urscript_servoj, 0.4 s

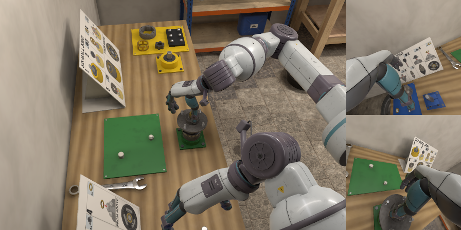R joints -26 87 76 128 59 -95 77, 578 -545 962, 2 -2 -100, 67 -74 3, 69, tips 34 -4 153, 34 86 155, 9 86 155. L joints 149 25 -79 103 79 -98 76, 706 -54 1178, 0 0 -100, -100 0 0, 119, tips 21 14 152, 30 -130 154, 6 -130 154. Torso joints 281. Base. Camera 857 220 1876, -20 -62 -76, -95 30 1
servoj([-0.4512, 1.5112, 1.3303, 2.2309, 1.0319, -1.6622, 1.3420]) # right
rq_move(107) # right
set_thumb([0.034, -0.004, 0.153]) # right
set_index([0.034, 0.086, 0.155]) # right
set_middle([0.009, 0.086, 0.155]) # right
servoj([2.6071, 0.4352, -1.3720, 1.7897, 1.3786, -1.7092, 1.3211]) # left
rq_move(0) # left
set_thumb([0.021, 0.014, 0.152]) # left
set_index([0.030, -0.130, 0.154]) # left
set_middle([0.006, -0.130, 0.154]) # left
set_torso([0.281])
set_base([0.000, 0.000, 0.0000])

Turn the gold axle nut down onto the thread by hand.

servoj([-0.4284, 1.4381, 1.3350, 2.2859, 1.0304, -1.6774, 1.3171]) # right
rq_move(190) # right
set_thumb([0.024, 0.037, 0.152]) # right
set_middle([0.008, 0.087, 0.155]) # right
servoj([2.6103, 0.4270, -1.3731, 1.7887, 1.3787, -1.7134, 1.3256]) # left
set_base([0.000, -0.001, 0.0003])
